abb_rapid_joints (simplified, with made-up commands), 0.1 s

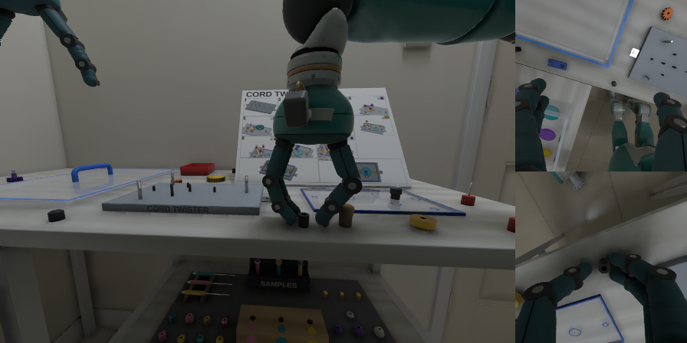R joints 121 68 -79 132 97 -83 35, 387 -123 19, 1 0 -100, 55 83 0, 20, tips 0 -20 145, 12 17 146, -12 17 146. L joints 150 77 -96 89 -64 99 -47, 536 258 212, 0 0 -100, 0 -100 0, 126, tips 0 75 145, 12 -74 147, -12 -74 147. Torso joints 309. Base. Head -11 9. Camera 178 -18 109, 97 -19 -16, -19 -98 0
T_ROB_R: MoveAbsJ [121.1,68.0,-79.4,132.3,96.5,-83.3,34.8], v10, fine, tool0;
T_ROB_R: g_MoveTo 19.9;
T_ROB_R: Set_thumb [0.0,-19.5,145.1];
T_ROB_R: Set_index [11.5,17.5,146.4];
T_ROB_R: Set_middle [-11.5,17.5,146.4];
T_ROB_L: MoveAbsJ [150.0,77.2,-95.9,89.3,-64.1,99.4,-47.1], v10, fine, tool0;
T_ROB_L: g_MoveTo 126.1;
T_ROB_L: Set_thumb [0.0,75.1,145.4];
T_ROB_L: Set_index [11.5,-74.0,146.6];
T_ROB_L: Set_middle [-11.5,-74.0,146.6];
Set_torso [309.0];
Set_base [0.0,0.0,0.0];
Set_head [-11.0,9.1];

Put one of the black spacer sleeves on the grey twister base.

T_ROB_R: MoveAbsJ [121.1,67.9,-79.4,132.3,96.5,-83.3,34.8], v20, fine, tool0;
T_ROB_R: g_MoveTo 17.5;
T_ROB_R: Set_thumb [0.0,-17.5,145.1];
T_ROB_R: Set_index [11.5,15.5,146.4];
T_ROB_R: Set_middle [-11.5,15.5,146.4];
T_ROB_L: MoveAbsJ [149.6,78.3,-96.1,89.3,-64.6,99.4,-46.8], v50, fine, tool0;
T_ROB_L: Set_thumb [0.0,72.1,145.4];
T_ROB_L: Set_index [11.5,-71.0,146.5];
T_ROB_L: Set_middle [-11.5,-71.1,146.5];
